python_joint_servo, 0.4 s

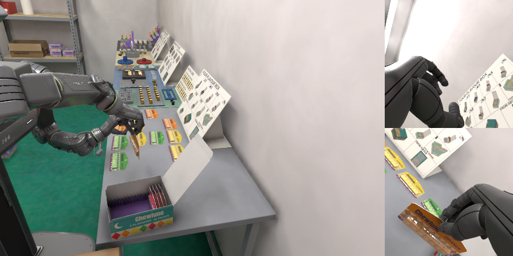R joints 120 21 -112 114 70 -53 76, 485 41 217, 7 4 -100, 87 48 8, 0, tips 13 35 104, 20 44 105, 5 44 105, -8 33 49, -18 34 44. L joints -17 18 -29 128 -101 -65 81, 418 232 134, 78 57 -25, -22 -13 -97, 18, tips 14 -18 91, 14 -60 92, 5 -37 62, -9 -34 55, -18 -32 49. Torso joints 690. Base. Camera 672 -673 643, 1 87 -49, 100 2 6
right.servo_j([2.097, 0.374, -1.949, 1.985, 1.217, -0.918, 1.319])
right.gripper.move(0.000)
right.move_thumb(0.013, 0.035, 0.104)
right.move_index(0.020, 0.044, 0.105)
right.move_middle(0.005, 0.044, 0.105)
right.move_ring(-0.008, 0.033, 0.049)
right.move_little(-0.018, 0.034, 0.044)
left.servo_j([-0.291, 0.309, -0.499, 2.242, -1.764, -1.143, 1.419])
left.gripper.move(0.018)
left.move_thumb(0.014, -0.018, 0.091)
left.move_index(0.014, -0.060, 0.092)
left.move_middle(0.005, -0.037, 0.062)
left.move_ring(-0.009, -0.034, 0.055)
left.move_little(-0.018, -0.032, 0.049)
torso.move(0.690)
base.move(0.000, 0.000, 0.000)

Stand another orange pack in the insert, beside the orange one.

right.servo_j([2.040, 0.629, -2.062, 1.976, 1.148, -0.787, 1.134])
right.move_thumb(0.015, 0.048, 0.098)
right.move_index(0.018, 0.037, 0.102)
right.move_middle(0.005, 0.038, 0.101)
right.move_ring(-0.008, 0.035, 0.048)
right.move_little(-0.018, 0.035, 0.043)
left.servo_j([-0.258, 0.281, -0.149, 2.359, -1.056, -1.176, 0.989])
left.move_thumb(0.013, -0.018, 0.091)
left.move_index(0.014, -0.061, 0.091)
left.move_little(-0.018, -0.033, 0.050)
